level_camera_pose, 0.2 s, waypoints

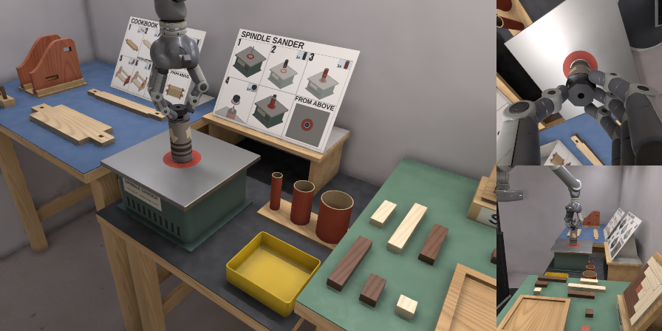R -164 362 859, 0 100 0, -93 0 -38, 35, tips 0 -27 176, 30 23 177, 0 31 179, -30 21 177. Camera 1399, 1 53 85, 100 -3 0
R459591465500600500407500462035t500500500i500500500m500500500r500500500

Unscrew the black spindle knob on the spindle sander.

R459591465500600500430500428019t500505499m500491498
